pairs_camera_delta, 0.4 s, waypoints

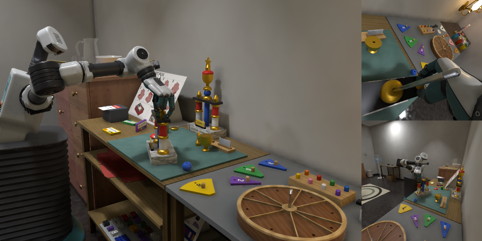R -66 -21 1185, -6 97 26, 89 17 -43, 13, tips 9 32 124, 24 62 125, 7 59 125, -9 40 59, -21 39 54. Base. Camera 1210, 0 -96 -27

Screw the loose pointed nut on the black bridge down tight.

position x=-1 y=+1 z=+0 rotation rx=+0.7 ry=+4.4 rz=+1.3 grip=-13 thumb thumb_x=+16 thumb_y=+31 thumb_z=-13 index index_x=-2 index_y=-16 index_z=-5 middle middle_x=-2 middle_y=-15 middle_z=-7 ring ring_x=-1 ring_y=+2 ring_z=-3 little little_x=+0 little_y=+1 little_z=-1
